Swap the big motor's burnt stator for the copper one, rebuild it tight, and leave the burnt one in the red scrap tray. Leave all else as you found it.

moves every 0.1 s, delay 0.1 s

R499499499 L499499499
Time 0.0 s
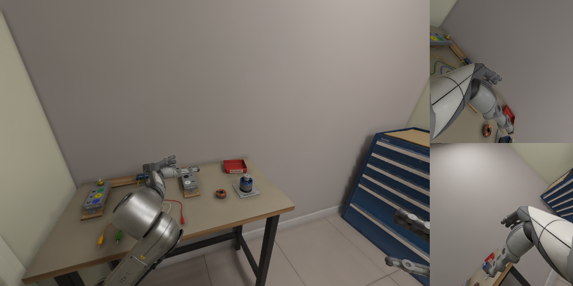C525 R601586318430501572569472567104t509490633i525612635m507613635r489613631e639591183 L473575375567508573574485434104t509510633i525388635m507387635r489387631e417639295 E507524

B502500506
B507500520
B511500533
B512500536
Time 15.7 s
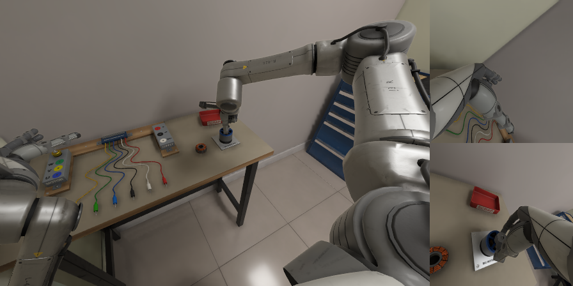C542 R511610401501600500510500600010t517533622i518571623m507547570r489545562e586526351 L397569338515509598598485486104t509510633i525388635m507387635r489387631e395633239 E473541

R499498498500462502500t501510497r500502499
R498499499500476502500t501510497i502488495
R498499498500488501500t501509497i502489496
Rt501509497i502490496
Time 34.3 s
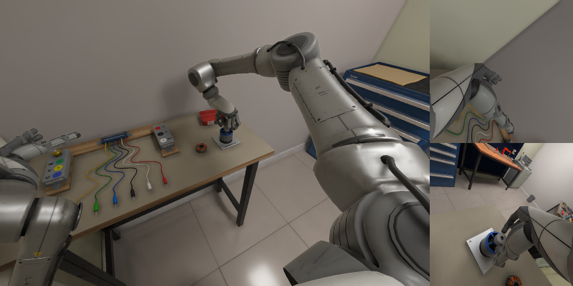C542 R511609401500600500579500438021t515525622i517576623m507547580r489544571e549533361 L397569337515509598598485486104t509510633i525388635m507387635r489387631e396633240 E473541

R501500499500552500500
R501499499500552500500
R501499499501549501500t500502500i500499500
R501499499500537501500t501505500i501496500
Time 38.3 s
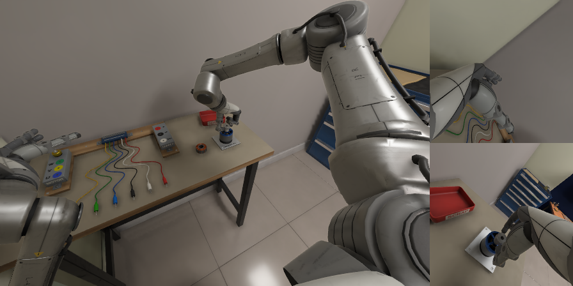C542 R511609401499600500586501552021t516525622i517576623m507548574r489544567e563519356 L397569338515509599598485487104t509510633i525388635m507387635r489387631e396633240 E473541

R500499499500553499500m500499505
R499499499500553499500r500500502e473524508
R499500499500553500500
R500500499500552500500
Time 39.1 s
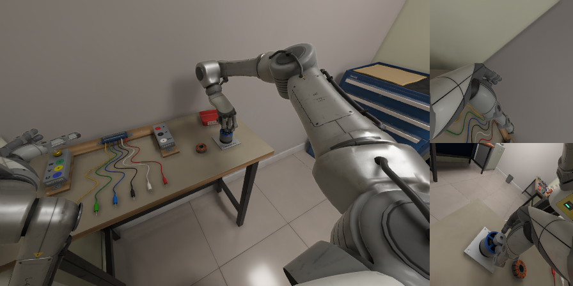C542 R511609401501600500549500413020t515525622i517576623m507547580r489543571e550539362 L397569337515509598598485486104t509510633i525388635m507387635r489387631e396633239 E473541

R501499499500550500500t500502500i500499500
R501498499500538500500t501505500i501496500
R501499499500523501500
R500499499501511501500t501505500i501496500
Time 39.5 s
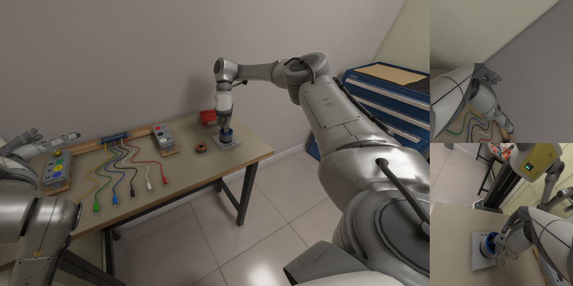C542 R511609401501600499487499401016t516528622i518574623m507547580r489543571e559543362 L397569337515509598598485486104t509510633i525388635m507387635r489387631e395633240 E473541

Rt500501500i500499500
Rt500504499i500496499m500500499r500500499
Rt501509497i501492497m500500497r500500497
R500499498500498501500t501511497i502490496m500500496
R500499498500492500500t500510497r500500497
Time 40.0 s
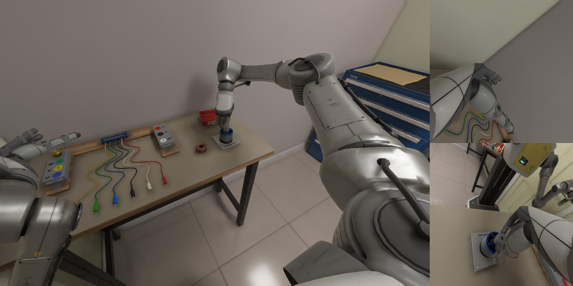C542 R511609401500600500481500402012t516530622i518570623m507547578r489543570e562543361 L397569337515509598598485486104t509510633i525388635m507387635r489387631e396633240 E473541

R500499498500483500500t501512497i502490496m500500497r500500497
R500499497500468500500t501512497i501490497m500500497r500500497
R500499497500455500500t501511497m500500497r500500497
R500499498501449499500t501512497m500500497r500501497
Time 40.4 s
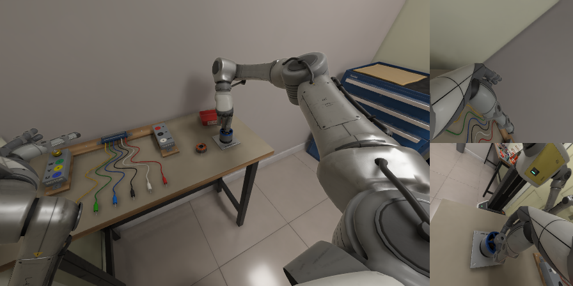C542 R511609401499600500508500400011t516531622i519570623m507547574r489543566e556543362 L397569337515509598598485486104t509510633i525388635m507387635r489387631e396633240 E473541

R500499498501447499500t501512497m500500497r500501497
R500499498500447499500t501511497m500500497r500501497e484479498
R500499498500448499500t501511497m500501497r500501498
R501499498500447500500t501510497r500501498
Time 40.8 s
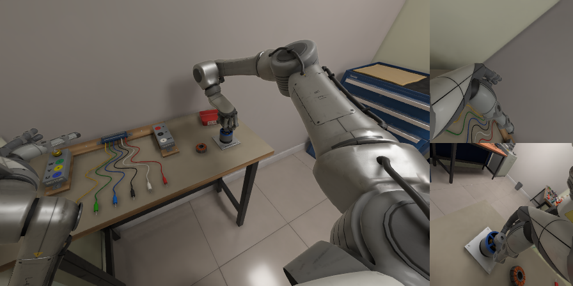C542 R511609401499600500576500435011t517531622i518570623m507547570r489544562e549535362 L397569337515509599598485486104t509510633i525388635m507387635r489387631e396633240 E473541

R501499499500447500500t501510497r500502499
R500499499501447500500t500510498m500501499
R500498499501448500500t500510498
R500499499500448500500t500510497e524479491
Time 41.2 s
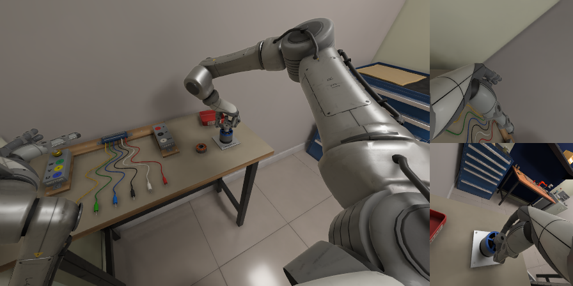C542 R511610401500600499600500499012t517531622i518570623m507548568r489546560e554525359 L397569337515508598598485486104t509510633i525388635m507387635r489387631e396633239 E473541

R500499499500448500500t500510497i502491496
R500499498500448500500t500509498
R500499499500448501500t500508498
R500499499500448501500t500509498
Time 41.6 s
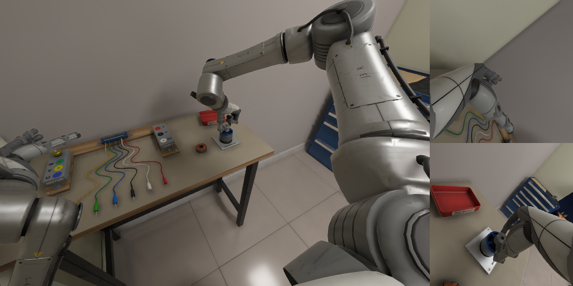C542 R511609401501600500563500578012t517532622i518571623m507549568r489547560e567518355 L397569338515508598598485486104t509510633i525388635m507387635r489387631e396633240 E473541

R500499499500448501500t500510497i501489496
R500499499500448501500t500510497e542503483
R500499498500450501500t500507498i501492497
R499499498500462501500t500502499i501497499
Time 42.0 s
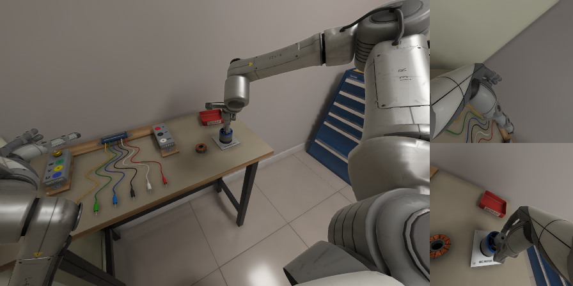C542 R511609401501600500488501599012t517532622i518571623m507549568r489547560e586518348 L397569338515509598598485486104t509510633i525388635m507387635r489387631e395633240 E473541

R499499499500478502500t500499500i501500500
R499499499500497501500
R499499498499514501500t500499500i500501500
R499499498499532500500
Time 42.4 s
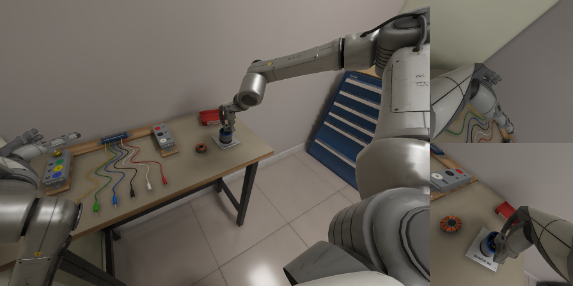C542 R511609401500600500454500589014t516530622i518572623m507549568r489547560e593520345 L397569338515509598598485486104t509510633i525388635m507387635r489387631e395633239 E473541

R500499499500546500500t499497500i499503500e464492515
R500499499501553499500i499504500
R500498499501554499500
R500498499501554499500t500498500i500501500m500499505r500498504
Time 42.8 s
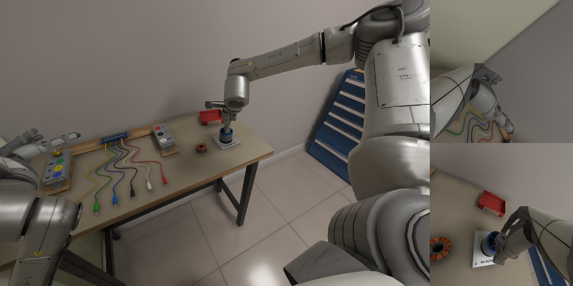C542 R511609401499600499502501600017t516529622i518574623m507549568r489547560e582517350 L397569338515509599598485487104t509510633i525388635m507387635r489387631e395633240 E473541

R500499499500554498500t500498500m500498508r500499506e449505516
R499499499500554498500m500498508r500499506
R499498499500553498500m500500506r500499506
R500499498500553499500m499500505
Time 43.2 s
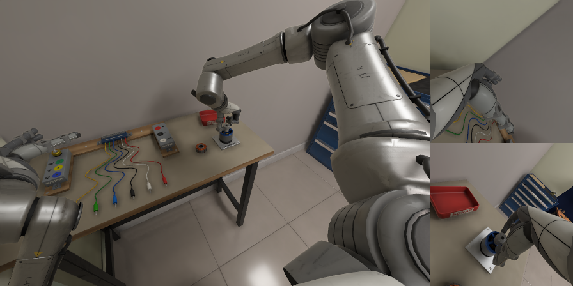C542 R511609401499600500580501560020t516526622i518576623m507547575r489545566e563519356 L397569338515509599598485487104t509510633i525388635m507387635r489387631e396633240 E473541

R500499498500554499500r500499503
R500499499500553499500m500500502r500499502
R500499499500552499500
R500500499500553500500
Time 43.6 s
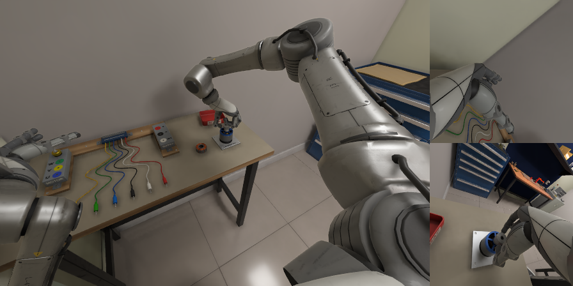C542 R511609401500600500599500484020t516526622i518576623m506547580r489544571e551528360 L397569337515509599598485487104t509510633i525388635m507387635r489387631e396633240 E473541

R500500499500553500500e492525505
R500499499500552500500
R500499499500552500500
R501499499500552500500
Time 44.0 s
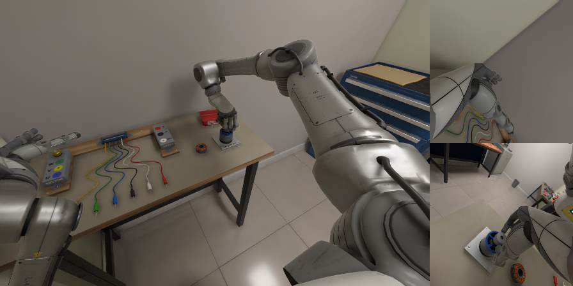C542 R511609401500600500558500418020t516526622i518576623m507547580r489543571e549538362 L397569337515509598598485486104t509510633i525388635m507387635r489387631e396633239 E473541

R502499499500550500500t500501500i500499500
R501499499500538501500t501504500i500496500
R501499498500523501500i500496500
R500499498500511501500t500504500i500496500
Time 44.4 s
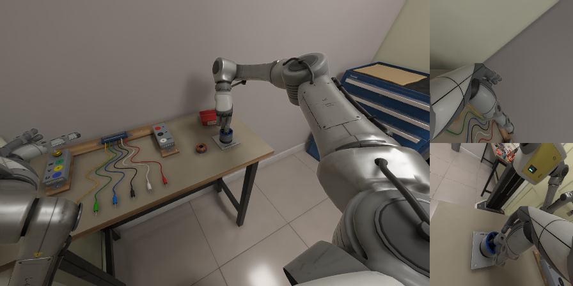C542 R511609401501600500491500400018t516527622i518575623m507547580r489543571e559544362 L397569337515509598598485486104t509510633i525388635m507387635r489387631e395633239 E473541

R500499498500502500500t500501500i500499500
R500499498500493500500t500504499i500497499m500500499r500500499
R499499498501483500500t500508498i501493497m500500496r500500497
R499499498501468500500t501511497i502490496
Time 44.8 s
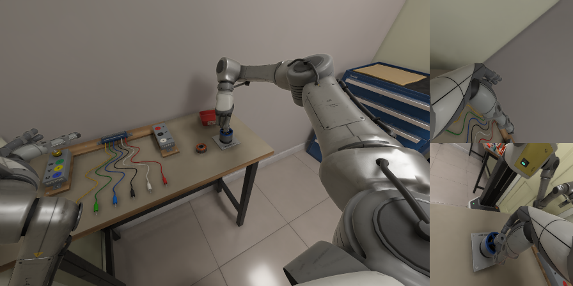C542 R511609401500600499483499401014t516529622i518572623m507547580r489543571e561544362 L397569337515509598598485486104t509510633i525388635m507387635r489387631e396633239 E473541

R500498498500454500500t500510498m500500496r500500497e467491502
R500498498500448500500t501511497i502490497m500500497r500500497
R500498497500447499500t500511497m500500497r500500497
R500498498500447499500t500511498m500500497r500500497
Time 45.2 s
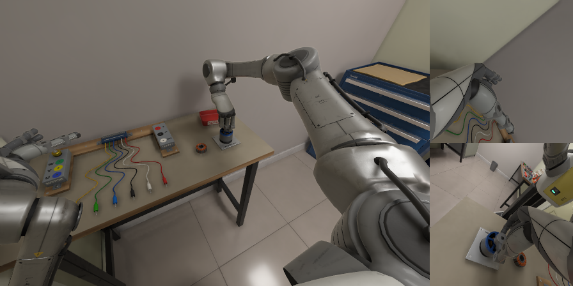C542 R511609401499600500536500407011t517531622i518570622m507547575r489543568e551540362 L397569337515509599598485486104t509510633i525388635m507387635r489387631e396633239 E473541

R500498498500447499500t501511498m500500497r500501497
R501498498500447500500t501511497m500500497r500501497
R501498498500447500500t501510497m500500497r500501497e507476495
R500498499501447499500t501509497i501491497m500501497r500501498
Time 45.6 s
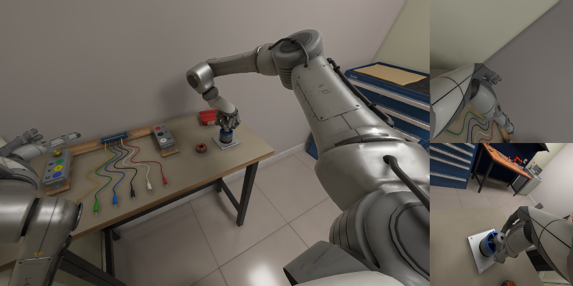C542 R511609400499600499595500469011t517531622i519570623m507547571r489544563e551530361 L397569337515509598598485486104t509510633i525388635m507387635r489387631e396633240 E473541

R500498499501447500500t501509498
R500498499500447500500t501509498i501491497m500501499r500502499
R500499499500447500500t500509498
R500499499500447500500t501508498e535488489
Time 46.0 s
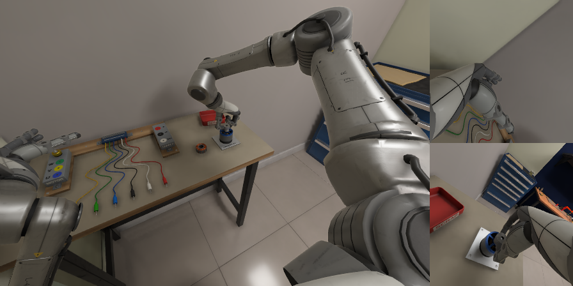C542 R511609401500600500593500538012t517531622i518570623m507548568r489545561e560521357 L397569337515508598598485486104t509510633i525388635m507387635r489387631e396633239 E473541

R500498499500447501500t500508498i501492497
R500499498500448501500t500507498
R500499498500448501500t500507498i501493497e543500484
R500499498500448501500t500507498
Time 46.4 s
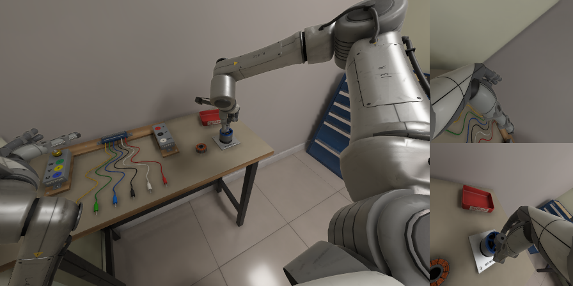C542 R511609401501600499528501596012t517532622i518571623m507548568r489547560e577517352 L397569338515509598598485486104t509510633i525388635m507387635r489387631e396633240 E473541

R499499498500450501500t500505498i501494498
R500499499500462501500t500501500i500498500
R500499499500477502500t500499500i500499500
R499499499500490502500t500499500i500501500
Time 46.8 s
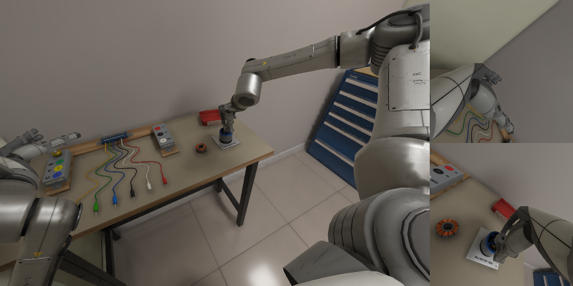C542 R511609401502600500458501591012t517531622i518572623m507548568r489547560e592519345 L397569338515509598598485486104t509510633i525388635m507387635r489387631e395633239 E473541

R499499499500497501500t500499500
Rt500499500i500501500
Rt500497500i500503500
Rt499496500
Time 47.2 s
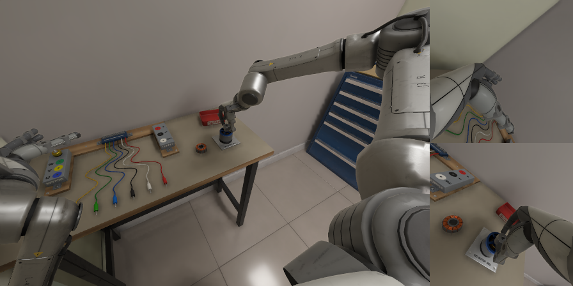C542 R511609401500600500450500587015t516529622i518573623m507548568r489547560e594520345 L397569338515509598598485486104t509510633i525388635m507387635r489387631e395633240 E473541

Rm500500502r500499502
R500499498500502500500m500499506r500498505
R500499498500509500500m500500506r500497507
R499499498500519500500m500500507r500498507e485493506
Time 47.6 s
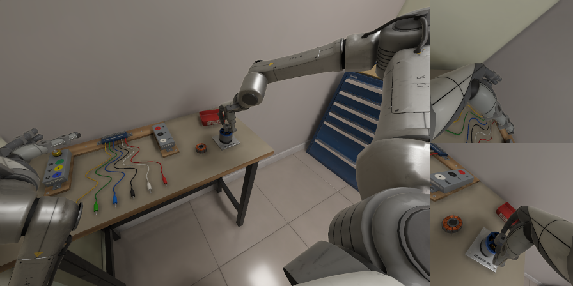C542 R511609401500600500451500587020t516526622i518576624m507548570r489545563e594520345 L397569338515509598598485486104t509510633i525388635m507387635r489387631e395633240 E473541

R499499498500535500500m500500506r500499505
R499498499500548499500m500499505r500500503
R498497499501552499500r500500502e453495519
R499498499501552498500
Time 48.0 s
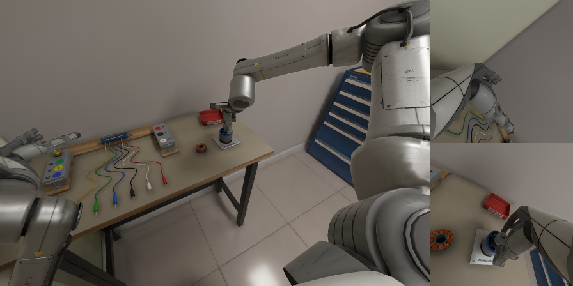C542 R511609401499600499498501600020t516526622i518576624m507547579r489543570e585518349 L397569338515509599598485486104t509510633i525388635m507387635r489387631e395633240 E473541

R500499499500553498500
R499499498500553499500m500500501
R499499498500553499500e454511514
R499499498500553498500i500501500
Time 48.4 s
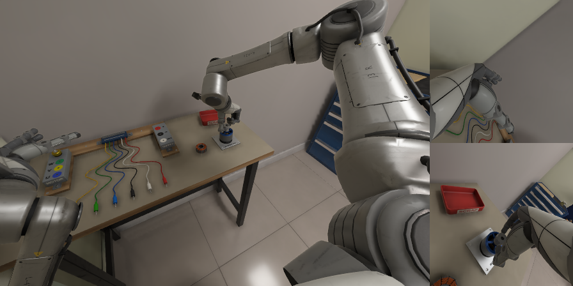C542 R511609401499600500570501572020t516526622i518576624m507547580r489543571e567519355 L397569338515509599598485487104t509510633i525388635m507387635r489387631e396633240 E473541

R499498498500553499500
R499499498499552499500
R499500499499552500500
R499500499500552500500
